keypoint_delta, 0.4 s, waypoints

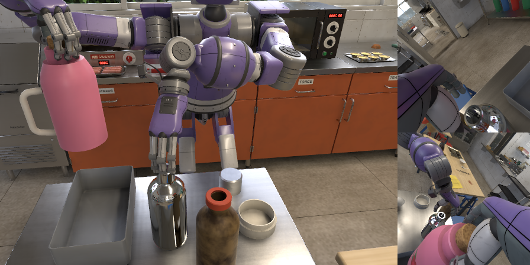R -283 151 596, 0 100 0, 84 0 -54, 54, tips 15 13 124, 21 83 125, 3 82 126, -13 75 122. L -77 367 519, -1 100 0, 13 0 99, 70, tips 15 -4 124, 21 -89 125, 4 -89 125, -13 -90 121. Base. Camera 633, 0 50 86, 100 0 0

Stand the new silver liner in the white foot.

R500500500513499492488499508t504545485i499470493m500482496r500500500 L501537501496501469504501529t500484500i500517500m500517500r500518500 B500500500
